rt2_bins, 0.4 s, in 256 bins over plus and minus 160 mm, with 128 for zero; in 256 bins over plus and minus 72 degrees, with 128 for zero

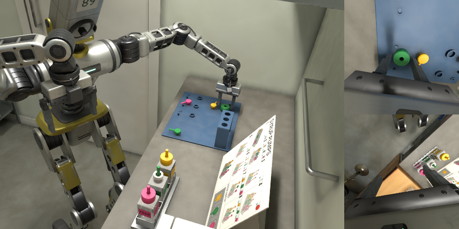R 364 -175 404, 0 0 -100, 0 100 0, 110. L 273 640 46, 0 0 -100, -90 -43 0, 54. Base. Camera 1006 -431 920, -58 55 -60, 67 74 5

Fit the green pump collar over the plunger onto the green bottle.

0 128 128 128 128 128 128 0 128 128 112 128 128 128 130 128 128 128
